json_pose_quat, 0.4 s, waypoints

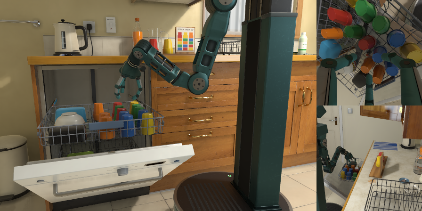R 477 -119 732, 25 -23 -94, -31 90 -30, 69, tips 0 -43 152, 37 21 153, -37 22 153. Base. Camera 440 983 890, -10 -98 -19, -99 11 -1
{"arm": {"position": [0.477, -0.119, 0.732], "rotation": [0.103, -0.174, 0.970, -0.137], "gripper": 0.069, "thumb": [0.000, -0.043, 0.152], "index": [0.037, 0.021, 0.153], "middle": [-0.037, 0.022, 0.153]}, "base": [0.000, 0.000, 0.000]}

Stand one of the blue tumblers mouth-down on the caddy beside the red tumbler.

{"arm": {"position": [0.481, -0.105, 0.683], "rotation": [0.108, -0.185, 0.968, -0.128], "index": [0.038, 0.021, 0.153], "middle": [-0.037, 0.021, 0.153]}, "base": [0.000, 0.000, -0.001]}
